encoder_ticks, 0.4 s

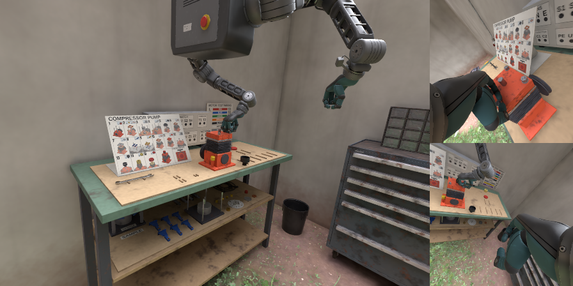R joints 116 -3 133 133 101 80 5, 296 -379 382, 0 1 -100, 65 76 0, 7, tips 17 31 106, 18 62 107, 7 44 74, -10 40 66. L joints 54 30 -100 99 85 -88 -122, 263 113 199, 0 1 -100, 97 -26 0, 2, tips 19 -34 106, 19 -58 107, 7 -44 63, -10 -42 56. Torso joints 699. Base. Camera -588 -672 425, 67 70 -24, 73 -68 6
3371,2016,3560,3561,3201,2953,2110,7,17,31,106,18,62,107,7,44,74,-10,40,66,2660,2385,906,3174,3018,1042,661,2,19,-34,106,19,-58,107,7,-44,63,-10,-42,56,699,0,0,2048

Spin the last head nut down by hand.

3370,2018,3560,3561,3201,2953,2108,6,17,31,106,18,62,107,7,44,73,-10,40,66,2744,2251,734,3216,2852,909,319,0,18,-40,103,20,-54,105,7,-44,63,-10,-41,57,700,0,0,2048
